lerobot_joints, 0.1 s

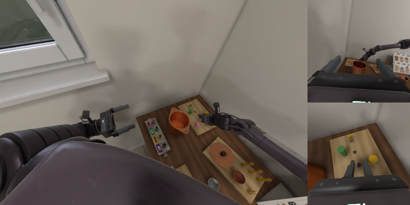R joints 55 47 -84 88 -25 -18 -104, 599 -136 55, 54 36 -76, 56 -83 0, 24. L joints -53 3 49 137 -67 38 -154, 291 230 285, 73 -69 4, -69 -72 11, 110. Torso joints 794. Base. Camera 121 30 697, 55 25 -80, 41 -91 0
{"right_j1.pos": 55.3, "right_j2.pos": 46.6, "right_j3.pos": -84.0, "right_j4.pos": 87.7, "right_j5.pos": -25.4, "right_j6.pos": -17.6, "right_j7.pos": -103.5, "right_grip.pos": 22, "left_j1.pos": -53.1, "left_j2.pos": 2.9, "left_j3.pos": 49.4, "left_j4.pos": 137.1, "left_j5.pos": -67.2, "left_j6.pos": 37.5, "left_j7.pos": -153.9, "left_grip.pos": 100, "t1.pos": 794.4, "forward.pos": 0.0, "left.pos": 0.0, "turn_left.pos": 0.0}

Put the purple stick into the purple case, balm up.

{"right_j1.pos": 54.3, "right_j2.pos": 45.8, "right_j3.pos": -84.6, "right_j4.pos": 86.0, "right_j5.pos": -23.7, "right_j6.pos": -17.1, "right_j7.pos": -104.6, "right_grip.pos": 22, "left_j1.pos": -53.1, "left_j2.pos": 2.9, "left_j3.pos": 49.4, "left_j4.pos": 137.1, "left_j5.pos": -67.2, "left_j6.pos": 37.6, "left_j7.pos": -153.9, "left_grip.pos": 100, "t1.pos": 794.4, "forward.pos": 0.1, "left.pos": 0.0, "turn_left.pos": 0.0}
